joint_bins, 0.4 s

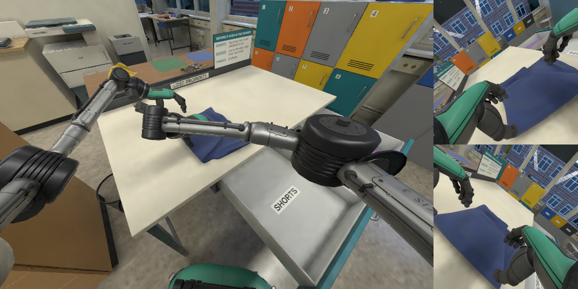R joints 91 -7 -90 78 33 -107 113, 540 117 871, 22 -4 -98, 81 -55 20, 62, tips 15 9 124, 21 85 125, 4 86 125, -13 86 122, -26 84 111. L joints 69 36 -34 57 90 -73 -50, 672 241 872, 5 -23 -97, -58 79 -22, 61, tips 15 -9 124, 21 -85 126, 4 -85 125, -12 -86 122, -28 -87 109. Torso joints 187. Base. Head 6 36. Camera 172 9 1232, 68 8 -73, 10 -100 -2

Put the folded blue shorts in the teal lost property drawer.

120 125 124 119 127 134 133 165 128 128 128 128 128 128 128 128 128 128 128 128 128 128 128 125 124 125 122 123 131 122 163 128 128 128 128 128 128 128 128 128 128 128 128 128 128 128 127 128 128 128 128 128
